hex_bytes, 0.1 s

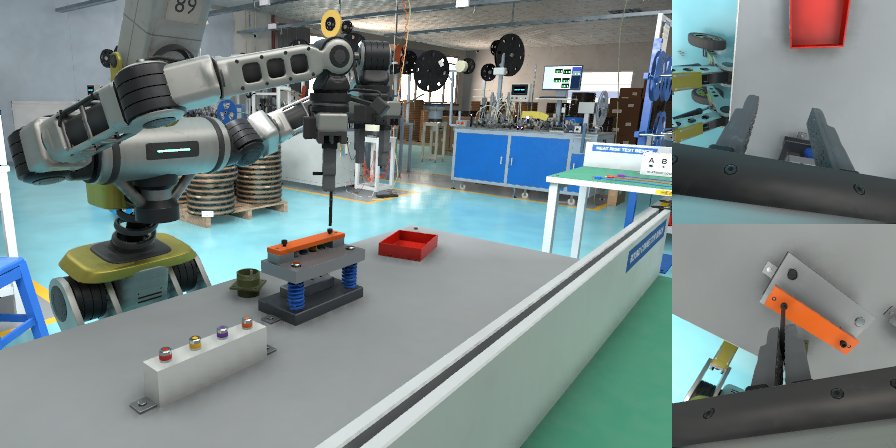R -10 141 872, 0 100 0, 9 0 -100, 5. L 78 121 1092, 0 100 0, 76 0 -65, 50. Base. Camera 1143, 1 24 97, 100 -2 0

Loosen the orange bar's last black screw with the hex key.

7FE7F8807805800AD3FFF8008008008008008008C4800800800
